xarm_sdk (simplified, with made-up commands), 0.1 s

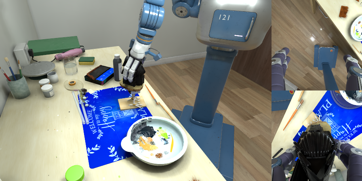R 470 -318 167, -1 -28 -96, 100 -5 0, 73, tips 0 -49 146, 12 41 147, -12 42 147. L 547 225 362, 0 0 -100, 0 -100 0, 126, tips 0 75 145, 12 -74 147, -12 -74 147. Camera 1050 -40 521, -75 -35 -56, -42 91 1
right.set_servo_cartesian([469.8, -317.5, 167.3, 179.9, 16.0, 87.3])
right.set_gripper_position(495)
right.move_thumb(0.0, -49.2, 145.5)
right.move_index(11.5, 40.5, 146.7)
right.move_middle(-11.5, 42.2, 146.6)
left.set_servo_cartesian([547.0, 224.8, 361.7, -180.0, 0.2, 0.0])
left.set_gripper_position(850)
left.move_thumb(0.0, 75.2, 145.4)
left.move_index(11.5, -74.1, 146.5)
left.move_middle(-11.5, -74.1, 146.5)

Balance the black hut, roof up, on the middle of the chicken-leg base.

right.set_servo_cartesian([469.0, -318.4, 162.3, 179.8, 16.0, 87.3])
right.set_gripper_position(397)
right.move_thumb(0.0, -39.9, 145.6)
right.move_index(11.5, 32.1, 145.7)
right.move_middle(-11.5, 34.5, 146.5)
left.set_servo_cartesian([547.1, 224.8, 361.7, -180.0, 0.1, 0.0])
